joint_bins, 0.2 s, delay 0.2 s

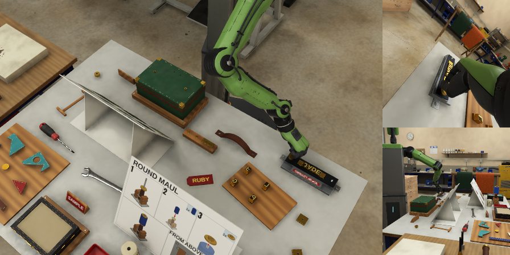R joints -42 59 100 -33 74, 295 -496 867, 0 -10 -99, 91 -42 4, 0, tips 26 52 116, 18 57 123, 7 45 62, -10 43 55. Torso joints 848. Base. Camera 137 -1359 2150, -16 56 -81, 96 27 -1

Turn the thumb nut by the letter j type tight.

130 127 127 129 127 33 127 126 128 128 131 128 128 128 128 128 128 128 128 128 128 128
